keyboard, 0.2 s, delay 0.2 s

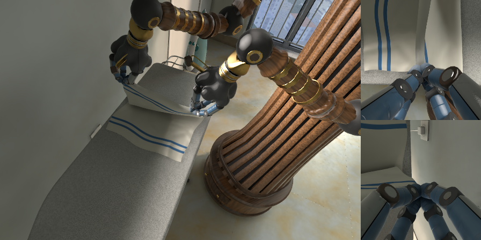R -163 496 581, -34 93 14, -37 -27 89, 0, tips 0 -9 179, 9 0 181, -1 9 181, -12 3 180. L 100 500 463, -34 93 14, -37 -27 89, 2, tips 0 9 181, 6 -2 182, -1 -12 180, -11 1 182. Camera 1515, 8 78 63, 100 -10 0

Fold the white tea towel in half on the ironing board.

R> a10 f28 s29 l1 L> a11 f28 s29 x2
